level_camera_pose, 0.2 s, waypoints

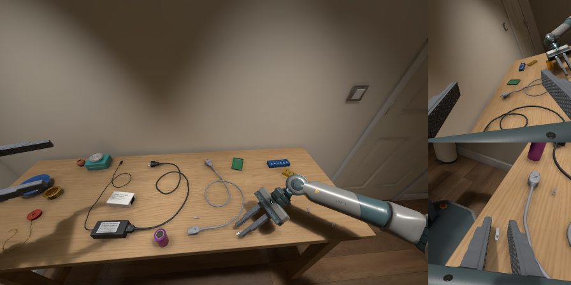R 103 617 275, -75 59 -31, -39 0 92, 26. L -469 308 310, 88 7 46, 43 25 -86, 128. Base. Camera 1452, 0 61 79, 100 0 0
R526654319425559469461500592026 L383577328588507546543525414128 B500500500

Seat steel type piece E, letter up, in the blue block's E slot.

R526658319426559469461500592026 B500499500
